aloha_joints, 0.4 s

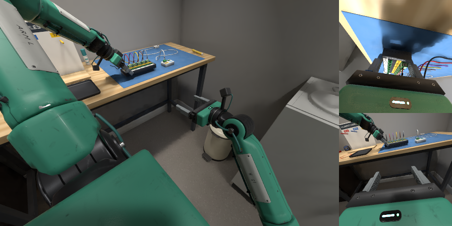R joints 44 -13 -55 96 -123 47 -17, 444 355 878, 1 99 -14, 100 -1 0, 90. L joints 9 136 -58 93 5 36 -72, 392 773 887, 59 1 -81, -1 100 0, 70. Torso joints 411. Camera 108 69 1210, 48 57 -66, 77 -64 0
[0.162, 2.365, -1.013, 1.620, 0.093, 0.632, -1.250, 0.63, 0.766, -0.225, -0.957, 1.677, -2.143, 0.824, -0.293, 0.82, 0.411]

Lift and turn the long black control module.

[0.213, 2.367, -0.937, 1.534, 0.021, 0.882, -1.347, 0.54, 0.764, -0.223, -0.957, 1.680, -2.144, 0.825, -0.292, 0.82, 0.411]
